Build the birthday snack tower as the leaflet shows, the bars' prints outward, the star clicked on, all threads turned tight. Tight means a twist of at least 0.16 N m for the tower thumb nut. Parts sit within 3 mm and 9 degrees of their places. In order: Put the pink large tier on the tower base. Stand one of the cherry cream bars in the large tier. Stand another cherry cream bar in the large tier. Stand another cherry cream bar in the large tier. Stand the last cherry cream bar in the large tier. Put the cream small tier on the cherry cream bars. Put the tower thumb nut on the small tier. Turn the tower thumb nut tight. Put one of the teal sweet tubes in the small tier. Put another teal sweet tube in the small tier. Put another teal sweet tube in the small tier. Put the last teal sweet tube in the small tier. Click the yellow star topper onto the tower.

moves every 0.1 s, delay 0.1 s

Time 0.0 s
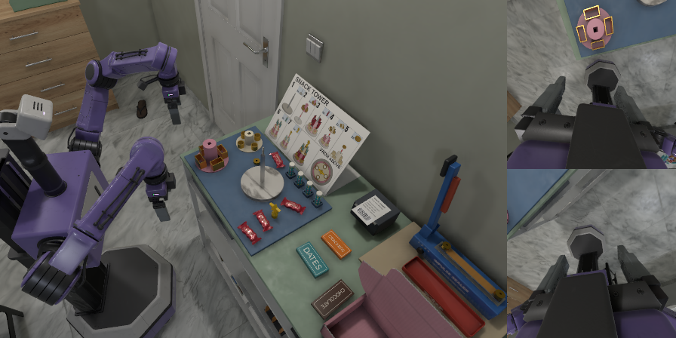C549 R432706390500600500514500401094e390674322 L429694480500600500514500401094e359675511

hold
R500499500 L500499500
R500495500e500495500 L500495500e500495500
R500490500e500490500 L500490500e500490500
R500483500e500483500 L500483500e500483500
R500478500e500478500 L500478500e500478500
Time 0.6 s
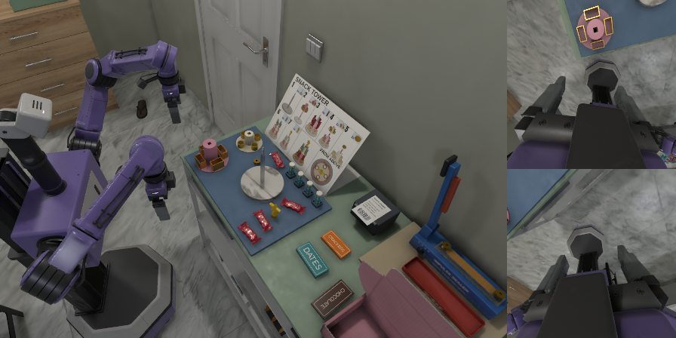C549 R432704390500600500514500401094e390673322 L429693480500600500515500401094e359673510

R500472500e499473501 L500472500e500473498
R500466500e498470502 L500466500e500469496
R500465500e499470502 L499465500e500468496
R500467500e499470501 L499467500e500469498
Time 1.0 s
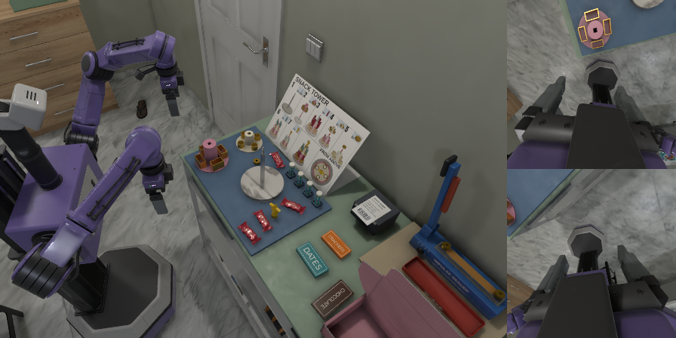C549 R432697390500600500514500401094e390665322 L429685480500600500515500401094e359666510

R499470500e500471500 L500470500e500471500
R500471500e500471500 L500471500e500471500
R500471500e500471499 L500471500e500471500
R500472500e500471499 L500472500e500471501
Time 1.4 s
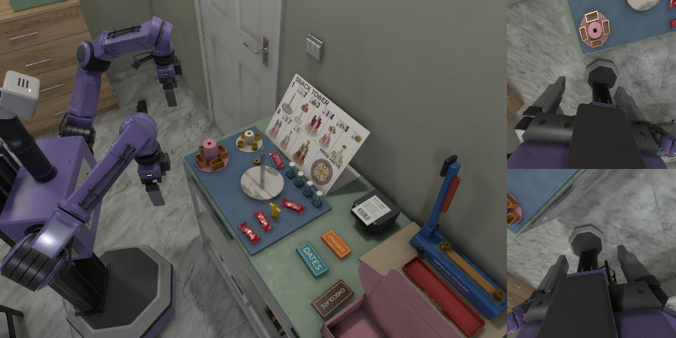C549 R432686390500600500514500401094e389656322 L429674480500600500515500401094e359656509

R500471500e500471500 L500471499e500471500
R500472500e500471499 L500472500e500471501
R500471500e500471500 L500471500e500471500
R500472500e500471499 L500472500e500471501
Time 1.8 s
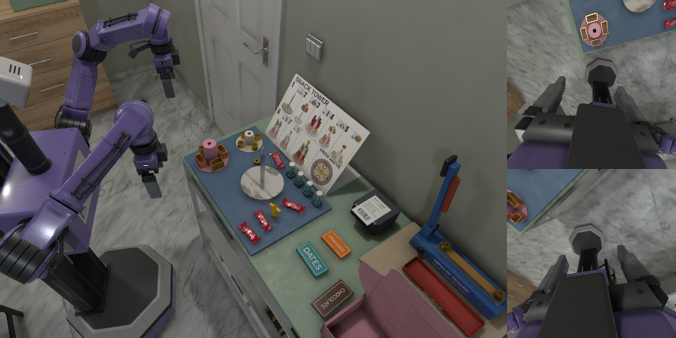C549 R432677390500600500514500401094e389647322 L429665480500600500515500401094e359647509

R500471500e500471500 L500471500e500471500
R500470500e500471500 L500470500e500471500
R500470499e500471500 L500469500e500471499
R500470500e500471500 L500470500e500470499
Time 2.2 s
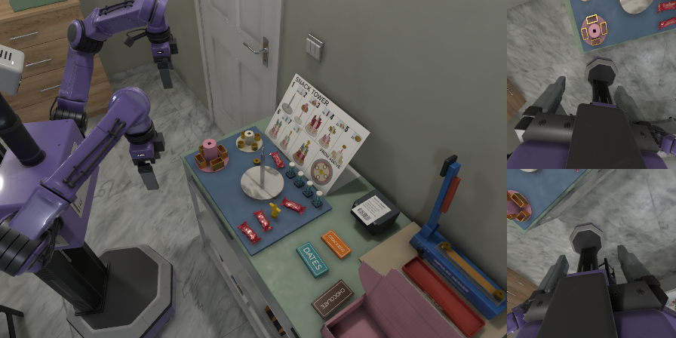C549 R432668390500600500514500401094e389638322 L429656480500600500515500401094e359638509

R499471500e500471500 L500471500e500471500
R499472500e500471500 L499472500e500471501
R499472500e500471500 L499472500e500471501
R500471500e500471500 L500471500e500471500
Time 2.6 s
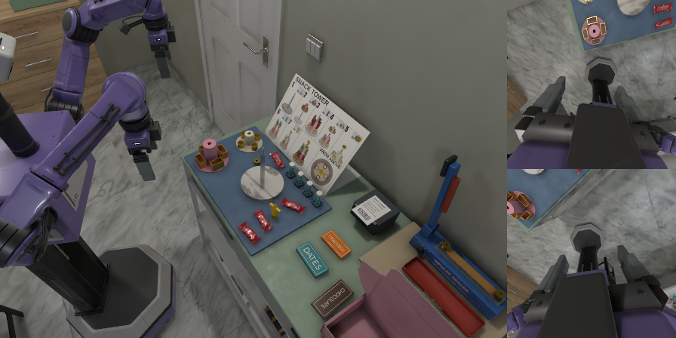C549 R432658390500600500514500401094e389629322 L429647480500600500515500401094e359629509

R500470500e500471500 L500471500e500471500
R500470500e500471500 L500470500e500471500
R500472500e500471499 L500472500e500472501
R500477500e501473498 L500476500e500474504
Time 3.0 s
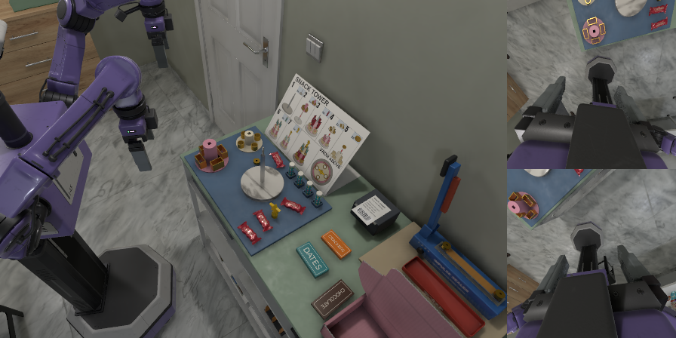C549 R432649390500600500514500401094e389620322 L429638480500600500515500401094e359620509

R500482500e501478497 L500482500e500479505
R500489500e501485498 L500489500e500486504
hold
hold
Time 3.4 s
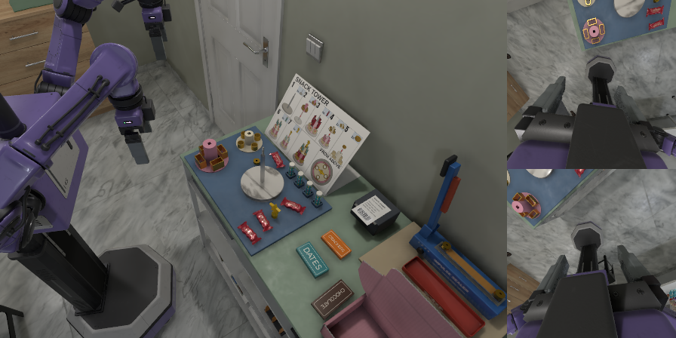C549 R432644390500600500514500401094e390612322 L429632480500600500515500401094e359613511

hold
hold
B501500503
R500499500 B505500512
B512500527
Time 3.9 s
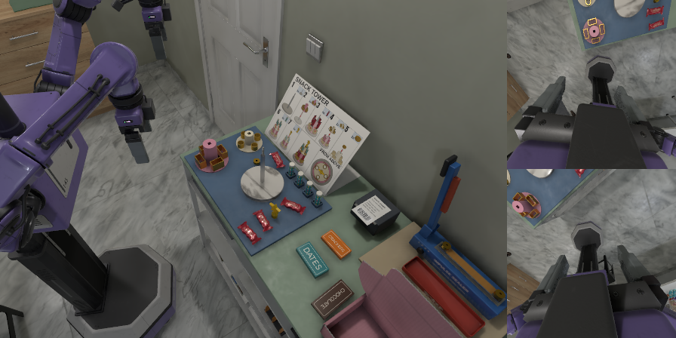C549 R432644391500600500515500401094e390612322 L429632480500600500515500401094e359612511

L501500502 B518501541
B523501553
R503500504 L502501504 B527501562
B531502569
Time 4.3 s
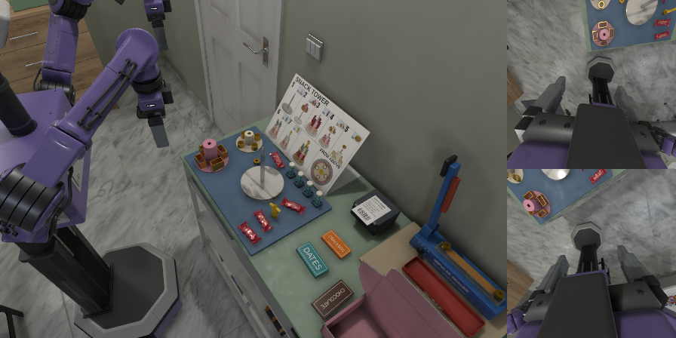C549 R442644406500600500527500404094e406612330 L427632494500600500528500404094e355612515

B533502575
R499500501 B533502577
L499500501 B533502576
B532502573
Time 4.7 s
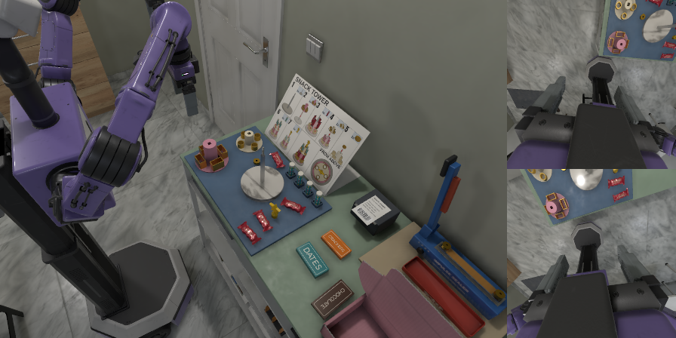C549 R453644434500600500547500412094e433611352 L419632517500600500548500412094e344612522

B530502567
B525502558
L499499499 B521501547
L499499498 B515501533
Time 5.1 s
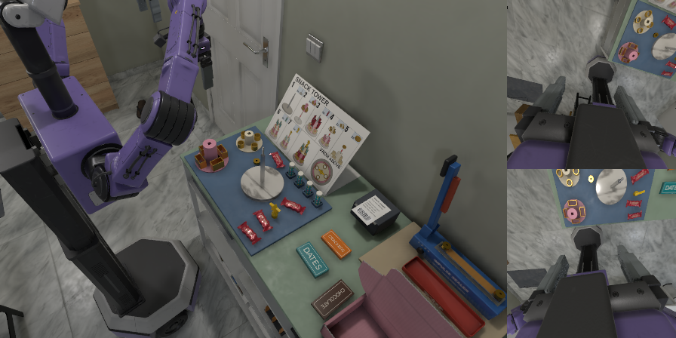C549 R457644461500600500563500423094e455612377 L408632536500600500564500423094e333612525

B509501521
R500499496 L501499497
hold
hold
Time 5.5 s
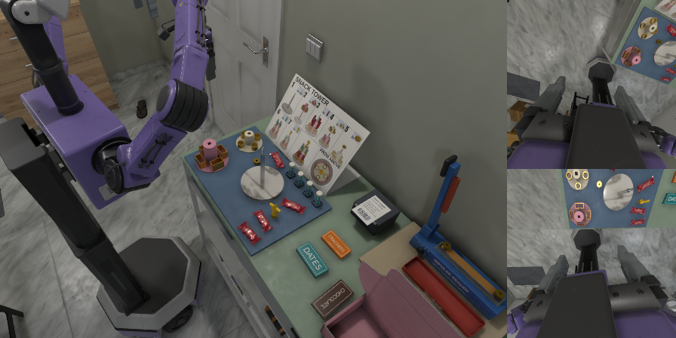C549 R457644468500600500567500426094e461612387 L405632540500600500568500426094e329612526

hold
hold
hold
hold
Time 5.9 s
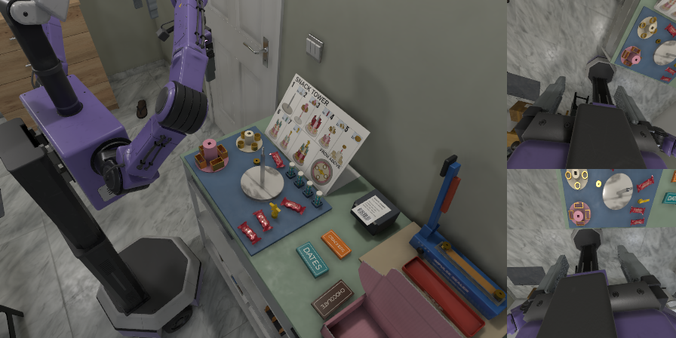C549 R457644467500600500567500426094e461612386 L405632540500600500567500426094e330612526

hold
hold
hold
hold
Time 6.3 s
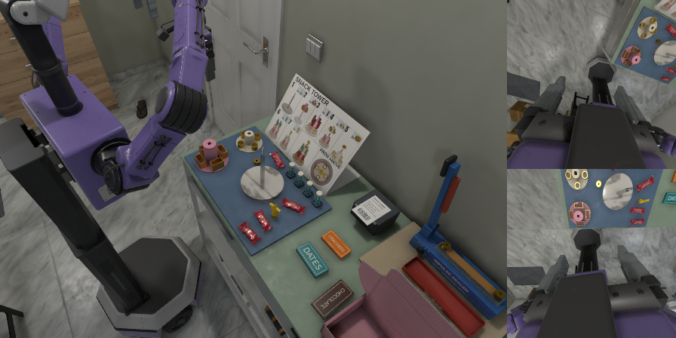C549 R457643467500600500567500426094e461612386 L405632540500600500567500426094e330612526

R501503505502501498500 B500500500
R503506510504502496497
R505514518507504491500
R506523525510506487500
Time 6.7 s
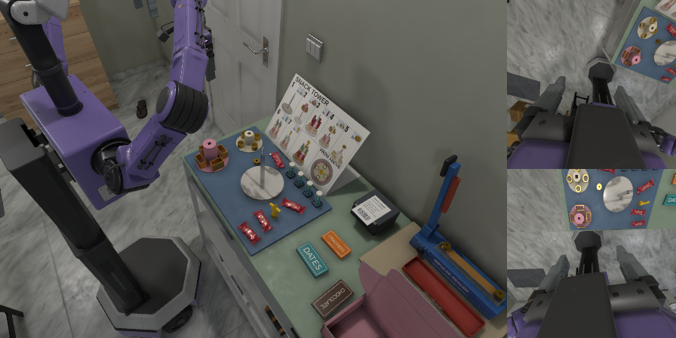C549 R458645469502600502566500425091e461612387 L405632540500600500567500426094e330612526

R504537529513508484500
R501548531514509483496
R497557529515509482500
R492563525514508482500
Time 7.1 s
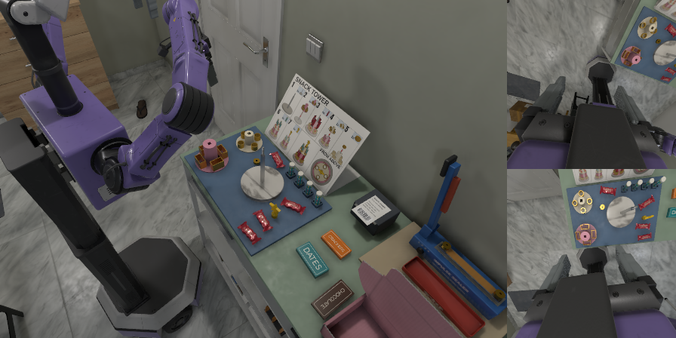C549 R459656478520597513559499419087e463614388 L405632540500600500567500426094e330612526

R489566521513507483500
R487568517512507484497
R486569514511506484500
R484570511510506485500
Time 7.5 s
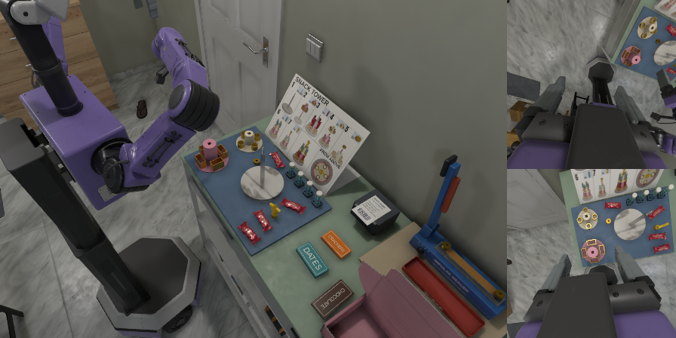C549 R457676484539589523552499414084e465616393 L405632540500600500567500426094e330612526

R484570508510506485500
R483569506509506484497
R483569503509506484500
R483569501509506483500
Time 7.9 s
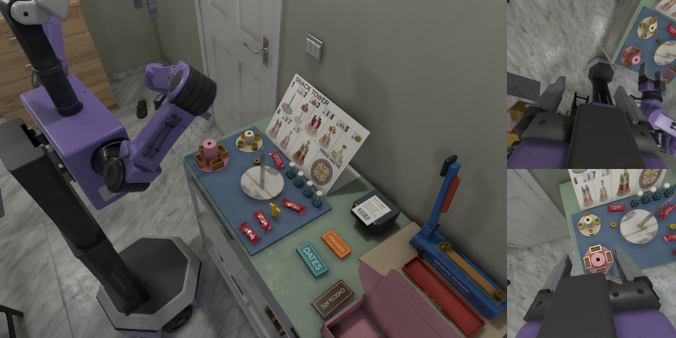C549 R452698487556578527545499411081e463616407 L405632540500600500567500426094e330612526

R483569498509507483500
R484568495509507482500
R485565492509507481500e451539578
R487559490508507481500e457550570
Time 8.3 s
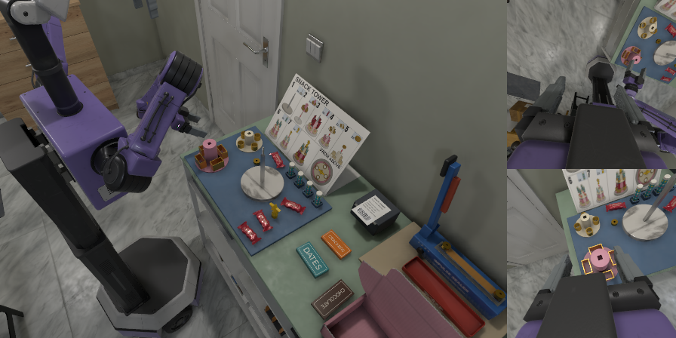C549 R447720487571564528538499407081e452621430 L405632540500600500567500426094e330612526

R489546490507506484500e469550553
R492533491505504488500e482543535
R496520494503502493500e494530519
R500511497e503519508
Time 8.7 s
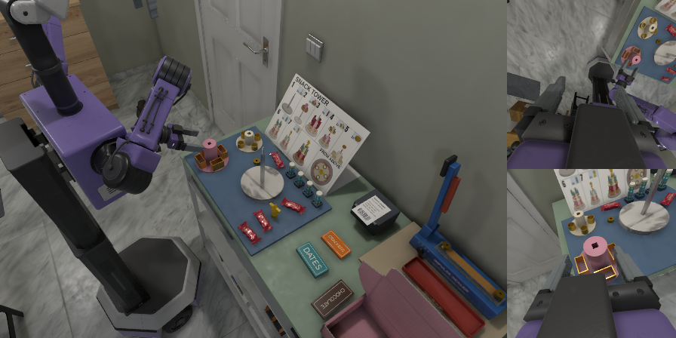C549 R444734484583549527531500405081e441635449 L405632540500600500567500426094e330612526

R503506499e508512502
R503503500e509509500
R503502501e509507499
R502502501e509507499
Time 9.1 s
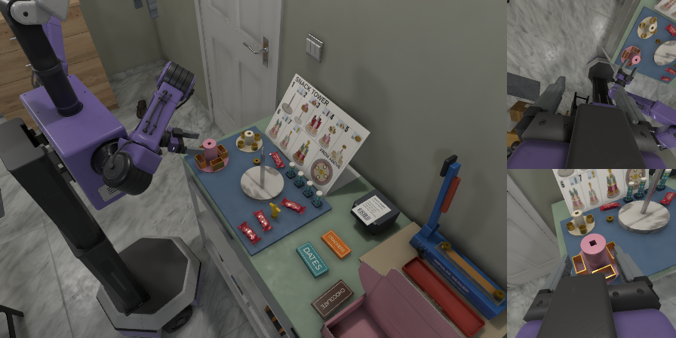C549 R445736483584547527531500405081e442641451 L405632540500600500567500426094e330612526

hold
hold
hold
hold
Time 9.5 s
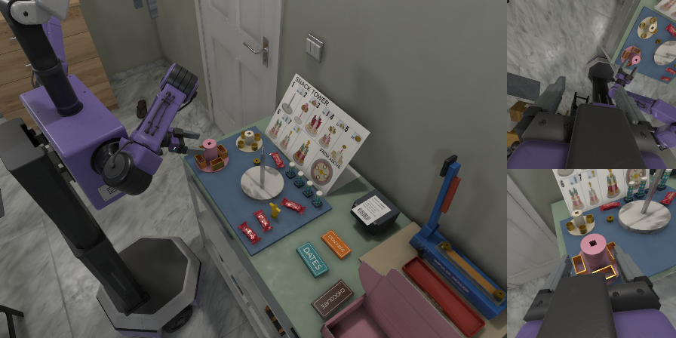C549 R445736484584547527531500405081e445642451 L405632540500600500567500426094e330612526

R505502500
R510506501500501500500e510508498
R517510502e517513496
R521514503e519515496
R523515503
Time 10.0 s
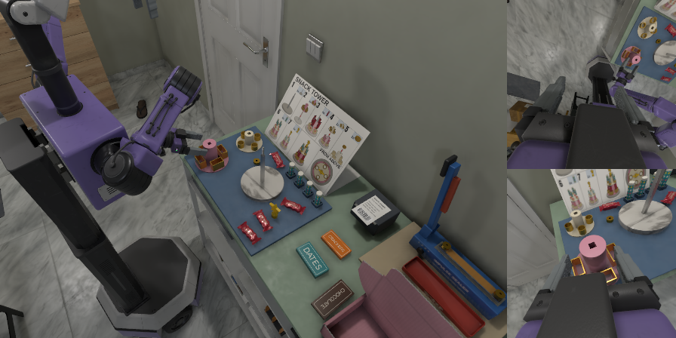C549 R448738484584547527530500405081e447644450 L405632540500600500567500426094e330612526

R521514504
R518512504
R513510504
R509506502
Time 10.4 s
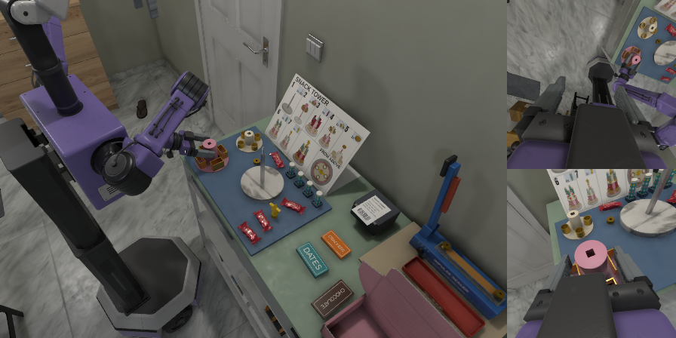C549 R455743485584547527530500405081e451648449 L405632540500600500567500426094e330612526

hold
hold
hold
R500500500500500500460
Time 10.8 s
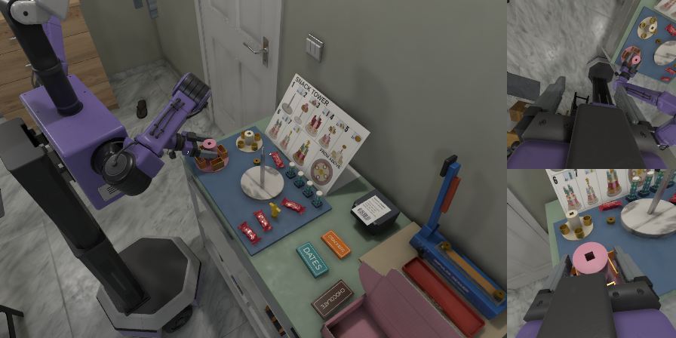C549 R457744486584547527530500405081e452649449 L405632540500600500567500426094e330612526

R500500500500500500460
R500501500500500500460
R500501500500500500490
R500501500500500500490
R500501500500500500490
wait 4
R500493500
R501483499500501500500
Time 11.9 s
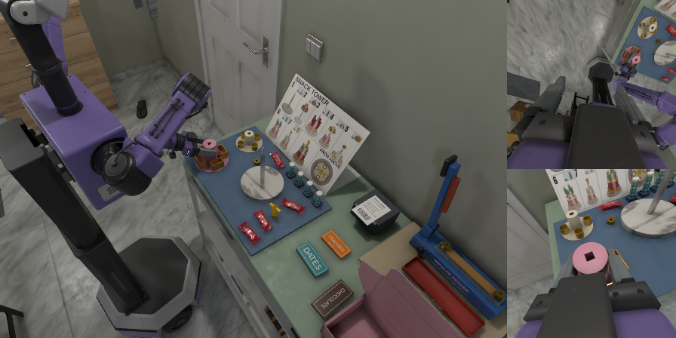C549 R457744486584547527530500405056e452649449 L405632540500600500567500426094e330612526

R505466496500506500500
R510452492500512500500
R516442488500518499500
R520437484500522499500
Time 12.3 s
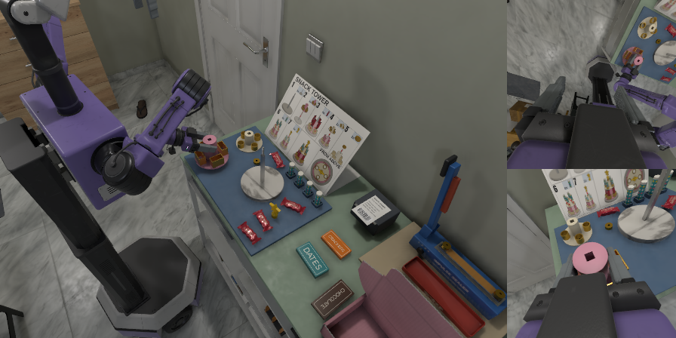C549 R458736485585547523526500403056e454643446 L405632540500600500567500426094e330612526

R524437481500525499500
R528437479500526500500e509465465
R531439477501526500500
R533442475500526500500
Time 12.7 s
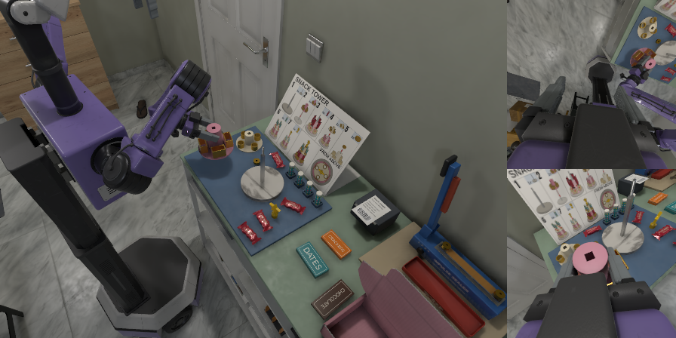C549 R465717480588547501502500400056e456630436 L405632540500600500567500426094e330612526

R534445474500526499500
R535448474500526499500
R536452473500527499500
R536456473500527500500
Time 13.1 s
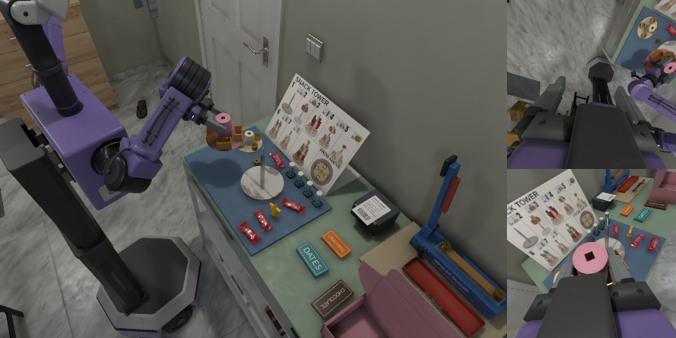C549 R475699472585547478475500403056e458621425 L405632540500600500567500426094e330612526

R537461473500526500500
R537466473500526500500
R536472474500526500500
R534478475500526499500
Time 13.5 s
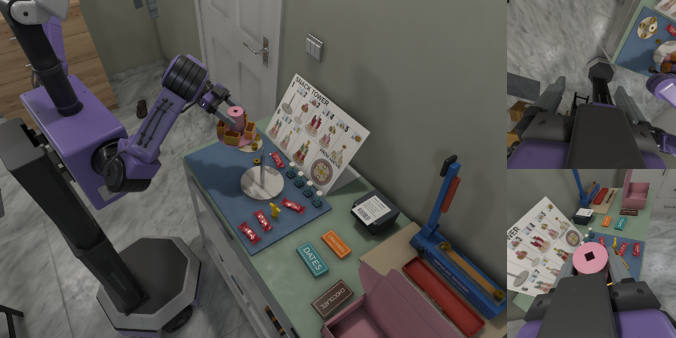C549 R487687464575547454448500414056e457616418 L405632540500600500567500426094e330612526

R532484476500525499500
R530490477500525499500
R527498479500525500500
R524505480500525500500
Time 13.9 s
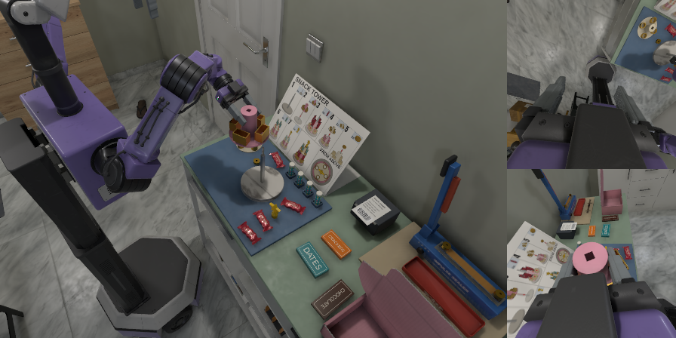C549 R497681456560547435427500432056e457616418 L405632540500600500567500426094e330612526

R521513483500525500500
R518517485500523499500
R513517489500519500500
R509514493500513500500
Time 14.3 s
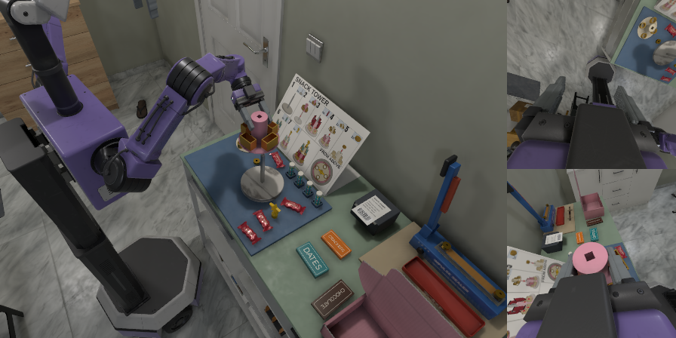C549 R504683451543547423412500452056e460621422 L405632540500600500567500426094e330612526

R504510496500508500500
R501507498
R500505499
R500504500
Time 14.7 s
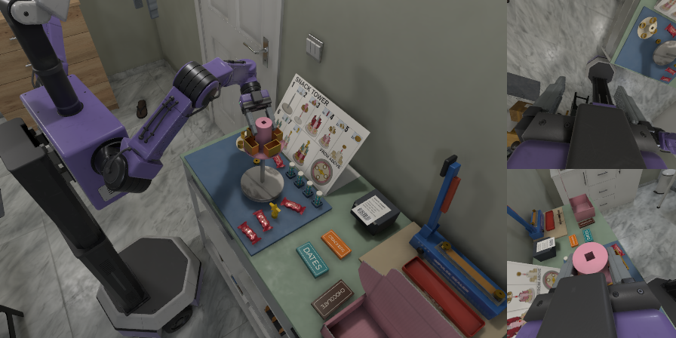C549 R507688448530547417406500465056e462625424 L405632540500600500567500426094e330612526

R500503500
R500503500
hold
hold
